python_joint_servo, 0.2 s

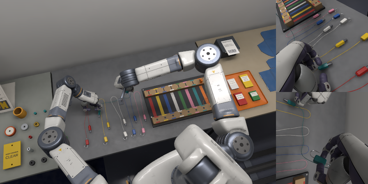R joints 99 18 -106 98 72 -72 36, 542 -27 968, -3 -44 -90, 73 60 -32, 4, tips 19 33 106, 20 60 108, 7 45 62, -10 43 56, -22 42 51. L joints 74 26 -91 48 121 -90 -85, 561 185 849, -28 14 -95, 34 94 4, 9, tips 17 -30 106, 18 -65 108, 6 -43 74, -10 -40 66, -21 -39 60. Torso joints 707. Base. Camera 62 144 1936, 41 -19 -89, -42 -91 0
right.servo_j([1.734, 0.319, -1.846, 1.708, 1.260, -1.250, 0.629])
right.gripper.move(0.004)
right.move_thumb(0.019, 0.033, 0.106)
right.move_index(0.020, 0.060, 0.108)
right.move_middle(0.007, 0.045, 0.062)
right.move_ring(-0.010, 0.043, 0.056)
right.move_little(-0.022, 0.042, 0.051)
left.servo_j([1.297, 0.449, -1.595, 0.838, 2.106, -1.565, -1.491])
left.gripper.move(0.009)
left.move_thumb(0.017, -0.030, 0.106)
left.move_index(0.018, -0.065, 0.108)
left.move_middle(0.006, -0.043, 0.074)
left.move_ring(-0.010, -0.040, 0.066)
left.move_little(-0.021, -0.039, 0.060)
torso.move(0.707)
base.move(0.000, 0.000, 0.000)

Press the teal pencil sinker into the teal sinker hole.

right.gripper.move(0.001)
right.move_thumb(0.021, 0.045, 0.101)
right.move_index(0.021, 0.047, 0.100)
right.move_middle(0.007, 0.044, 0.063)
right.move_little(-0.021, 0.042, 0.051)
left.servo_j([1.293, 0.446, -1.594, 0.837, 2.104, -1.562, -1.496])
left.gripper.move(0.010)
left.move_thumb(0.017, -0.029, 0.106)
left.move_index(0.017, -0.065, 0.108)
left.move_middle(0.006, -0.044, 0.074)
left.move_little(-0.021, -0.040, 0.059)
